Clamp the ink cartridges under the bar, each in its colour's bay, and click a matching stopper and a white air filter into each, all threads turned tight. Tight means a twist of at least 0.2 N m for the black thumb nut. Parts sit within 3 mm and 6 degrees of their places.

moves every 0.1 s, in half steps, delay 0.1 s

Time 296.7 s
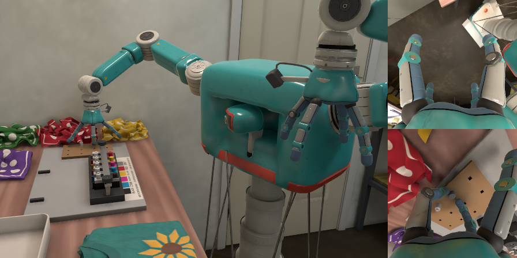C517 R409612559500600503529503404021t500483623i596500608m500517623r410500614e458524597 L556547381501600500437501577126t500573623i573500623m500427623r427500623e622514366

hold
R502498501500496500500t500505500m500495500r493500494
R502498501500492500500
Rt500506500m500495500
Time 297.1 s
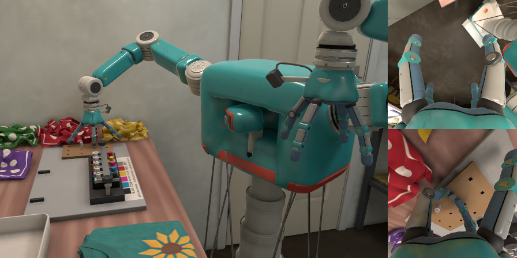C517 R409612559500600503531503405017t500485623i596500608m500515623r408500612e458524597 L556547381501600500437501577126t500573623i573500623m500427623r427500623e622514366

Rt500506500m500495500r497500497
Rt500506500m500495500
Rt500505497i499500501m500493496
R500498500t500512491i497500503m500481487r500500499
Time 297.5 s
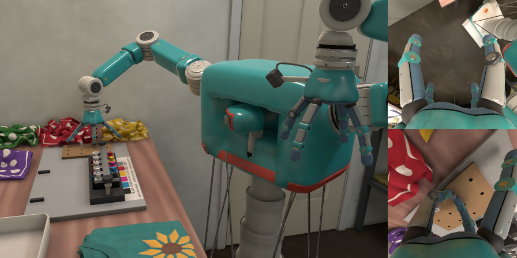C517 R409612559500600503532503405009t500490625i596500608m500512624r407500611e458524597 L556547381501600500437501577126t500573623i573500623m500427623r427500623e622514366

R500498500t500519485i495500504m500471478r502500502
R500494500t500521485i495500504m500471478r504500503
R502480501i495500504r504500503
R503464500i495500504r504500503
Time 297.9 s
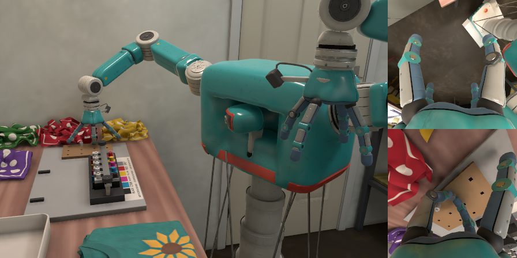C517 R409611559500600503532503405006t500491622i591500612m500511622r411500614e458524597 L556547381501600500437501577126t500573623i573500623m500427623r427500623e622514366

R509442487i494500504r505500503
R519430469i494500504
R534432445i494500504
R547448423i494500503r504500502
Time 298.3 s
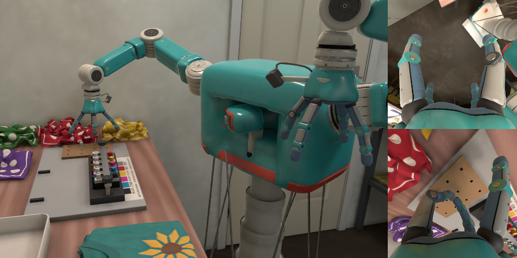C517 R411599554500600503532503405006t500491622i585500617m500511622r416500618e461521599 L556547381501600500437501577126t500573623i573500623m500427623r427500623e622514366

R556462410i494500503r505500503
R560472405
R561478404i495500502r504500502
R559486407e454510458
